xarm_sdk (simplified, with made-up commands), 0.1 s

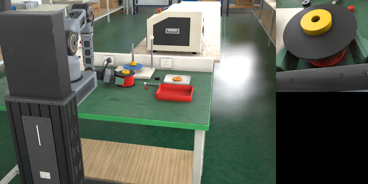R 452 -150 39, 30 -92 -25, -95 -30 0, 94. Base. Camera -1170 -646 651, 90 22 -38, 23 -97 -2
arm.set_servo_cartesian([451.6, -150.5, 38.9, -179.0, -75.7, -73.3])
arm.set_gripper_position(850)
base.move(0.0, 0.0, 0.0)

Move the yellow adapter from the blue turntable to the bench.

arm.set_servo_cartesian([442.1, -121.0, 42.8, -179.0, -75.8, -73.3])
